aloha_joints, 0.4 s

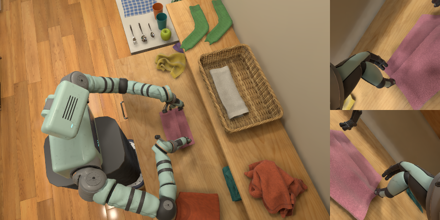R joints 73 52 -88 117 40 -80 118, 495 -110 856, 19 2 -98, 97 13 19, 38, tips 13 14 105, 18 65 105, 3 65 105. L joints 43 18 -26 96 62 -119 72, 516 99 854, -23 3 -97, -96 14 24, 38, tips 12 -14 104, 18 -65 105, 3 -65 105. Torso joints 248. Base. Camera 353 -402 2130, 8 37 -93, 96 -28 -4
[0.742, 0.315, -0.451, 1.679, 1.087, -2.080, 1.249, 0.47, 0.012, -0.014, 0.104, 0.018, -0.065, 0.105, 0.003, -0.065, 0.105, 1.268, 0.914, -1.541, 2.050, 0.702, -1.395, 2.060, 0.47, 0.013, 0.014, 0.105, 0.018, 0.065, 0.105, 0.003, 0.065, 0.105, 0.248, 0.000, 0.000, 0.000]

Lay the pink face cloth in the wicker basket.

[0.633, 0.360, -0.476, 1.969, 0.983, -2.062, 1.282, 0.48, 0.012, -0.014, 0.104, 0.018, -0.066, 0.105, 0.003, -0.065, 0.105, 1.320, 0.950, -1.513, 2.145, 0.834, -1.446, 2.039, 0.48, 0.013, 0.014, 0.105, 0.018, 0.065, 0.105, 0.004, 0.065, 0.105, 0.248, 0.000, 0.000, 0.000]
